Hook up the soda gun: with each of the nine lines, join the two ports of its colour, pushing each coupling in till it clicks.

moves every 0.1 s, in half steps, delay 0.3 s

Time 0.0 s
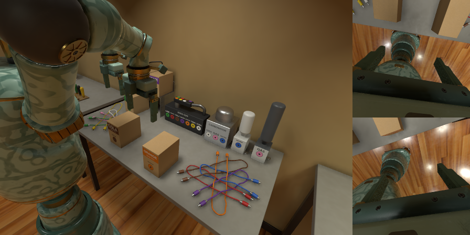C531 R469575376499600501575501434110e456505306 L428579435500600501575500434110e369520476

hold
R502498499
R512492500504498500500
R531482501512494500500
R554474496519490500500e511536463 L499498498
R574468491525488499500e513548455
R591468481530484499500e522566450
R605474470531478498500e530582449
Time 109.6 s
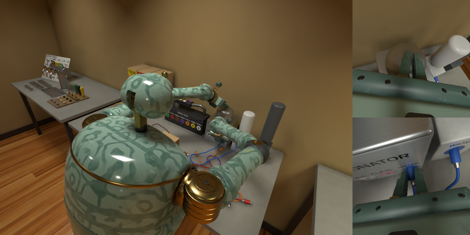C531 R575671462534583544579500439016e576611371 L581620487578554532538500408007e469597456

hold
hold
hold
R501502502
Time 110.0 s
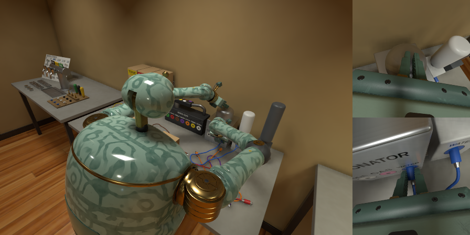C531 R575671462535582545579500439016e577611370 L581620488578554532538500407007e469597457

hold
hold
hold
R502504503
hold
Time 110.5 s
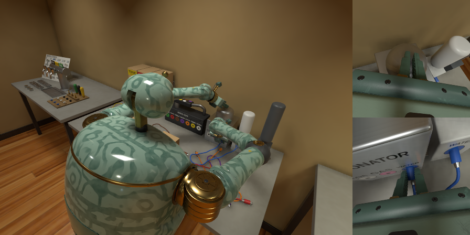C531 R575671462535582545579500439016e577611370 L581620488578554532538500408007e469597457

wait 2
R503502501500500500512
R500502500
R498500501
hold
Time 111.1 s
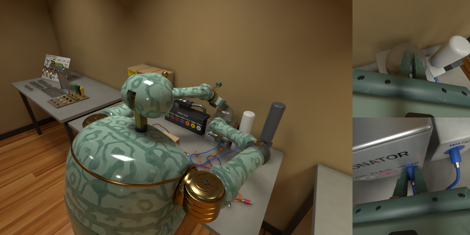C531 R575671462535582545579500439016e577611370 L581620488578554532538500408007e469597457

hold
hold
R501502502 L502538503
R499498498 L500532504
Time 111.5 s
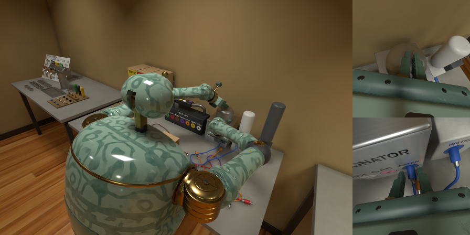C531 R574670462535582546579500439028e577611370 L581620488578554532538500408007e469597457

R497490495498500501500 L499522503
R489476486497500502500 L497504499
R480462475495500503500 L492488495496504509500
R471454459492500507500 L483480487495512515500
R466448446487500510500 L471484475493522520500
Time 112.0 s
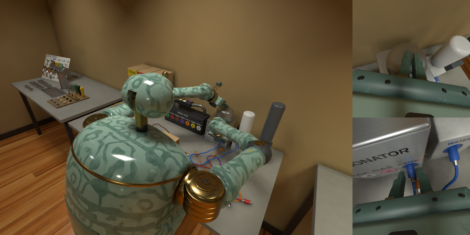C531 R574669461535582545579500439028e578610369 L581620488577555532538500408007e469597457

R472450433484498512500 L460510463491532528500
R487456424484496512500 L454534458489540537500
R511466417486494511500 L449550453492546545500
R531472412488490507500 L444556449495550547500
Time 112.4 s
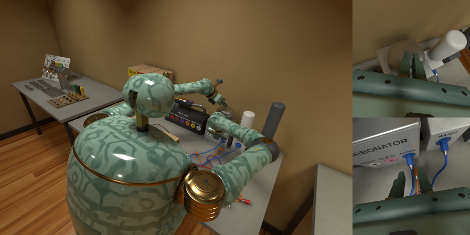C531 R568659453531586540579500439028e581602365 L578617485573564523530500404007e468594457

R545476411490488506500 L439558452500550547500
R552478411491488505500 L438556453503550545500
R554478410493488504500 L436558454505554536500
R555478409493488504500 L435560450505558527504e485520514
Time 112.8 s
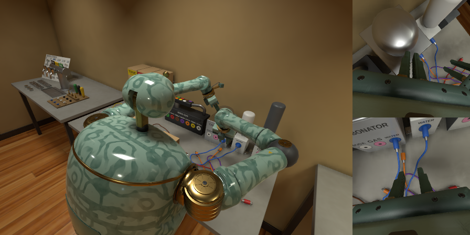C531 R570651436523591533582500443028e588596352 L567626476554584498497500400007e470595456

R554478410493488504500 L434562448503558517500
R555478409493488504500 L432564447500562507505
R557478408493486504500 L431564446496564500500
R555478409493486504500 L432564445494564497503
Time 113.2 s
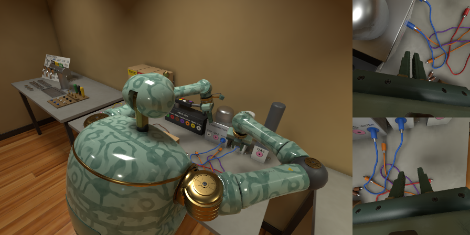C531 R581646417518593531587500451028e594596330 L553638466527595486458498409011e470598456

R554480410492488502500 L443556450491556496500
R553480413492488502500 L452546459492546498500
R551480421492488502500 L464534470495532499500
R542484433494492501500 L477520481497520499500
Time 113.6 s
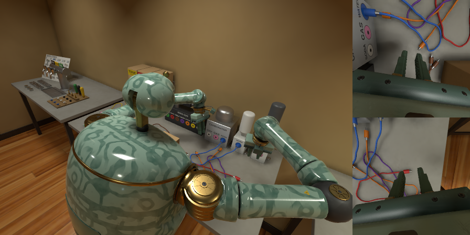C531 R593641397512595529592500461028e594597309 L539652455516595475421497438019e459609463

R530488452497494502500 L488510491
R518494471
R508498486497498499500
hold
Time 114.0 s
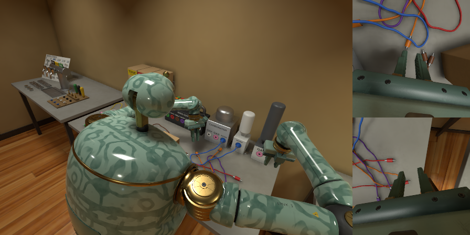C531 R604636380509596525595500468028e591598295 L531659448510594468408497461019e454616465

hold
B500501500
B500510500
R498498501 B500524500
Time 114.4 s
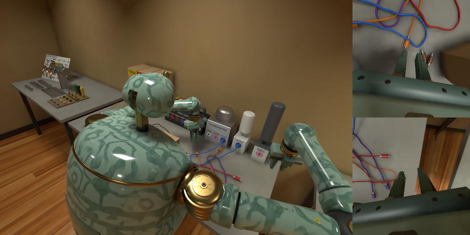C531 R606636376508597524595500470028e590598293 L531660448510594468408496462019e454616465

B500538500
B500548501
B499554500
B499554500
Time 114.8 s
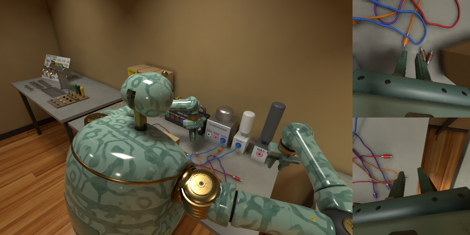C531 R603636379508597525595500470028e587598296 L528660451509594468408496462019e450616468

B500550500
B500539500
B500526500
hold
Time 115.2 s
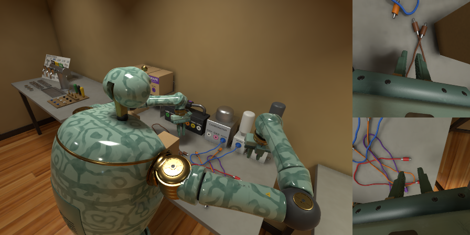C531 R584635393508597524595500470028e569598310 L509660465510594468408496461019e432616481

hold
hold
hold
hold
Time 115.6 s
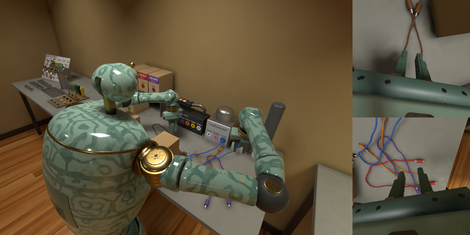C531 R574635401508597524595499470028e559598317 L499660473510594467408496461019e422616489

hold
hold
hold
Le498480504
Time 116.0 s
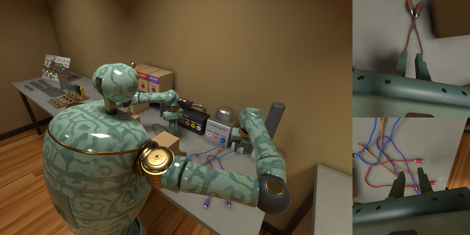C531 R575635401508597524595499470028e560598317 L499660472510594468408496461019e422616489

Le497460506
Le499454505
L498498501e499452503
Le501452502
